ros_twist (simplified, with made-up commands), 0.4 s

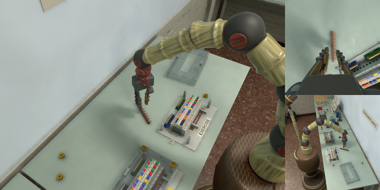R 625 -138 88, 0 0 -100, -70 -71 0, 27. Base. Camera 371 571 975, 23 -63 -74, -94 -34 0

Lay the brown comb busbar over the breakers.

twist: {linear: {x: 0.000, y: -0.001, z: -0.083}, angular: {x: 0.00, y: 0.00, z: 0.01}}
gripper: {position: 0.027}
cmd_vel: {linear: {x: 0.000, y: 0.000}, angular: {z: 0.000}}
